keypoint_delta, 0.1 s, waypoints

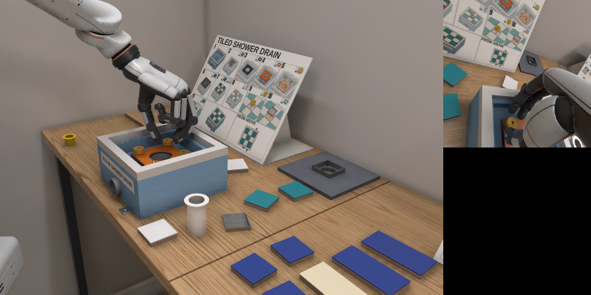R -127 385 935, -1 100 -2, 100 1 6, 26, tips 21 43 176, 34 90 177, 9 90 177, -14 57 94, -31 56 85. Base. Camera 492, 0 41 91, 100 -1 0

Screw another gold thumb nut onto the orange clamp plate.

R498498497510501490494501519t499500500i500499500m500500500r500500500l500500500 B500500500
